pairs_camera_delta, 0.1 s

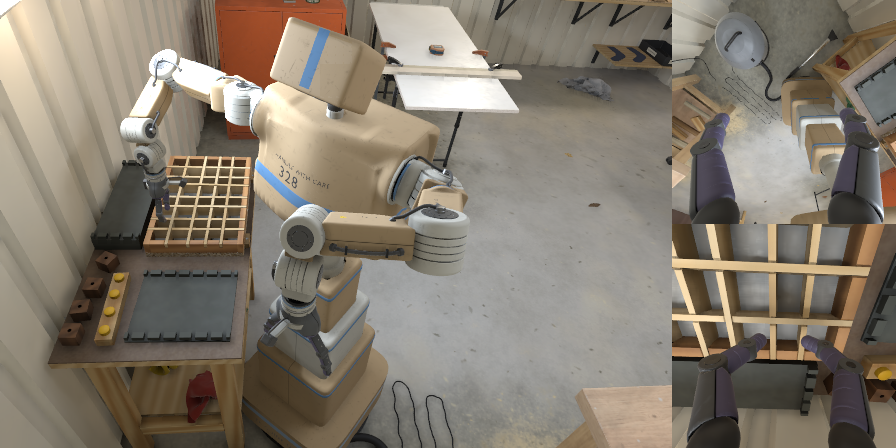R -549 -37 1464, -8 71 70, 7 70 -71, 40, tips 0 -29 146, 0 28 146. L -77 244 893, -8 71 70, -81 -45 37, 126, tips 0 75 146, 0 -74 147. Base. Camera 1137, 8 -71 -69

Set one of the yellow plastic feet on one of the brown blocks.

R: position x=-20 y=+36 z=-38 rotation rx=-0.2 ry=-0.1 rz=+0.0 grip=+1 thumb thumb_x=+0 thumb_y=+0 thumb_z=+0 index index_x=+0 index_y=+0 index_z=+0 | L: position x=+0 y=+0 z=+0 rotation rx=+0.1 ry=+0.0 rz=+0.0
